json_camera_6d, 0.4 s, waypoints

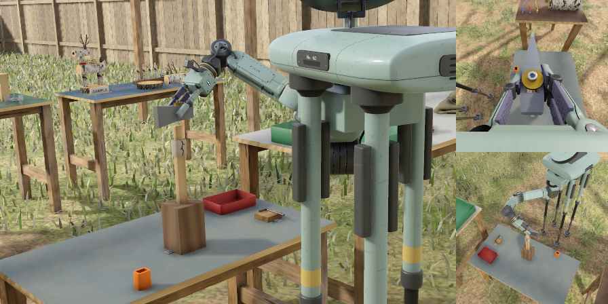R -153 -125 1967, -54 75 -37, -69 -14 71, 31. Base. Camera 784, -4 -97 -24
{"arm": {"position": [-0.153, -0.125, 1.967], "rotation": [-0.484, -0.641, -0.596, -0.689, -0.141, 0.711], "gripper": 0.031}, "base": [0.000, 0.000, 0.000]}

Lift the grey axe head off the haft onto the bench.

{"arm": {"position": [-0.082, -0.098, 1.974], "rotation": [-0.516, -0.674, -0.528, -0.585, -0.173, 0.792], "gripper": 0.000}, "base": [0.000, 0.000, 0.000]}
